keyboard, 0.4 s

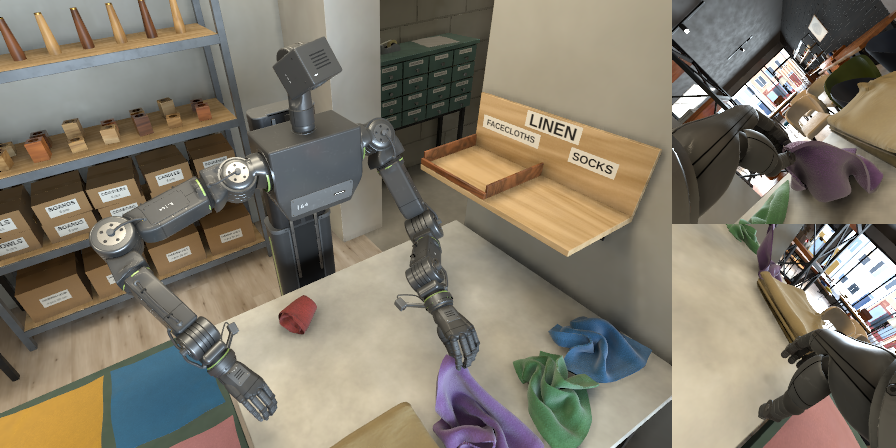R -236 831 497, 9 99 -5, 85 -10 -51, 65, tips 12 1 105, 18 78 105, 3 78 105, -11 78 102, -23 77 91. L 200 754 518, 17 84 -52, -27 55 79, 2, tips 13 -35 103, 17 -49 105, 4 -50 104, -11 -45 102, -23 -47 91. Base. Camera 907, -4 58 81, 100 8 0

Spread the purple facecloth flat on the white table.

R> x1 L> a23 r57 w14 k10 e2 l3 x2
